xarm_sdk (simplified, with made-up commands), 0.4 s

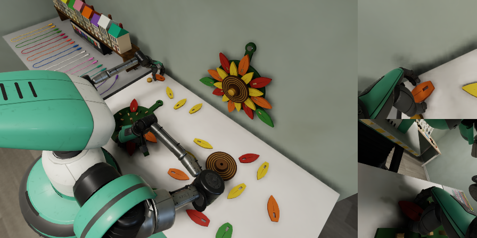R 259 118 28, 11 16 -98, -77 64 1, 50, tips 15 14 125, 23 79 125, 6 80 125, -10 40 66, -21 40 59. L 685 406 15, 1 0 -100, -98 -22 -1, 52, tips 15 -13 124, 24 -80 125, 6 -81 125, -10 -41 66, -22 -40 59. Base. Camera 85 -392 855, 43 44 -79, 71 -70 0
right.set_servo_cartesian([258.6, 118.3, 28.3, 179.2, 11.1, -129.8])
right.set_gripper_position(443)
right.move_thumb(15.1, 14.3, 124.7)
right.move_index(23.3, 79.1, 125.4)
right.move_middle(6.3, 79.6, 125.3)
right.move_ring(-9.7, 40.0, 65.9)
right.move_little(-21.1, 39.5, 59.4)
left.set_servo_cartesian([684.9, 405.6, 14.7, -179.6, -0.1, -77.3])
left.set_gripper_position(462)
left.move_thumb(14.9, -13.3, 124.5)
left.move_index(23.9, -80.3, 125.3)
left.move_middle(6.2, -80.6, 125.4)
left.move_ring(-9.7, -40.7, 66.4)
left.move_little(-21.8, -39.6, 59.3)
base.move(0.0, 0.0, 0.0)

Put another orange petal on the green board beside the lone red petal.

right.set_servo_cartesian([258.5, 117.7, 26.2, 179.2, 13.6, -129.8])
right.set_gripper_position(445)
right.move_thumb(15.1, 14.2, 124.7)
right.move_index(23.3, 79.3, 125.4)
right.move_middle(6.2, 79.7, 125.3)
right.move_ring(-9.8, 39.9, 65.8)
right.move_little(-20.8, 39.5, 59.5)
left.set_servo_cartesian([684.8, 405.9, 12.1, -179.5, -0.1, -77.3])
left.set_gripper_position(471)
left.move_thumb(14.9, -12.3, 124.5)
left.move_index(23.8, -80.6, 125.3)
left.move_middle(6.2, -80.7, 125.4)
left.move_ring(-9.7, -40.7, 65.9)
left.move_little(-21.6, -39.6, 59.4)
base.move(0.0, -0.1, 0.0)
